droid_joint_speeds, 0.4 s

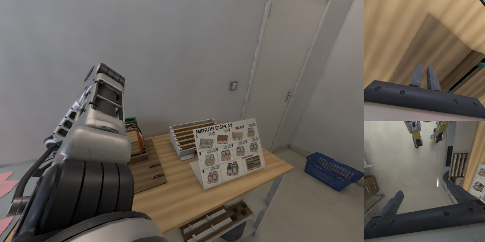R joints 127 37 -90 113 -54 98 -102, 323 -110 404, 0 0 -100, 0 100 0, 110. L joints 145 61 84 98 67 45 38, -53 617 110, 0 2 -100, -16 99 2, 14. Torso joints 476. Base. Head 55 25. Camera 93 76 562, 52 74 -42, 82 -57 0

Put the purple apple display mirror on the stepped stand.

[0.00, 0.00, 0.00, 0.00, 0.00, 0.00, 0.00, 0.00, 0.11, -0.20, 0.36, 0.15, 0.12, -0.47, -0.46, 0.87, 0.000, -0.001, 0.000, 0.000, 0.00, 0.00]
